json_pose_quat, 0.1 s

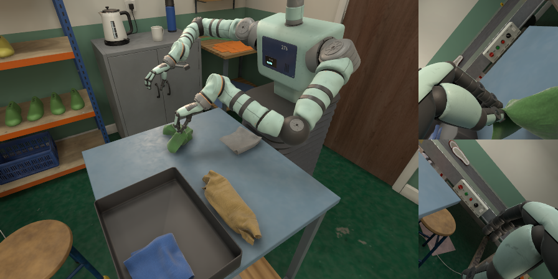R 552 -296 128, 38 6 -92, 91 15 39, 50, tips 13 8 105, 18 70 105, 4 71 105. L 587 30 99, 28 -3 -96, -96 6 -28, 0, tips 14 -33 105, 18 -44 106, 5 -41 104. Base. Camera 858 672 576, -41 -68 -60, -85 52 -1
{"right": {"position": [0.552, -0.296, 0.128], "rotation": [0.128, 0.633, 0.748, 0.150], "gripper": 0.050, "thumb": [0.013, 0.008, 0.105], "index": [0.018, 0.070, 0.105], "middle": [0.004, 0.071, 0.105]}, "left": {"position": [0.587, 0.030, 0.099], "rotation": [0.095, -0.676, 0.723, -0.107], "gripper": 0.000, "thumb": [0.014, -0.033, 0.105], "index": [0.018, -0.044, 0.106], "middle": [0.005, -0.041, 0.104]}, "base": [0.000, 0.000, 0.000]}

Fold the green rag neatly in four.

{"right": {"position": [0.557, -0.278, 0.123], "rotation": [0.120, 0.638, 0.748, 0.138], "gripper": 0.049, "middle": [0.004, 0.070, 0.105]}, "left": {"position": [0.587, 0.057, 0.080], "rotation": [0.085, -0.674, 0.728, -0.092], "thumb": [0.016, -0.061, 0.091], "index": [0.015, -0.024, 0.096], "middle": [0.004, -0.035, 0.101]}}
